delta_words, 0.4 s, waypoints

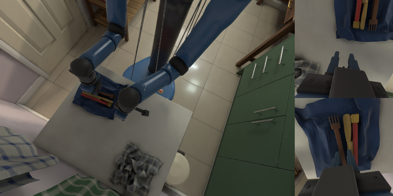R -217 697 249, -3 100 -5, -30 -6 -95, 20. L -68 668 123, -18 98 -6, 45 14 88, 29. Base. Camera 1521, 8 95 30, 100 -8 0

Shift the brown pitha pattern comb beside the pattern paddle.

R right 11 down 10 away 2 tipaway 0 L right 0 B500500500
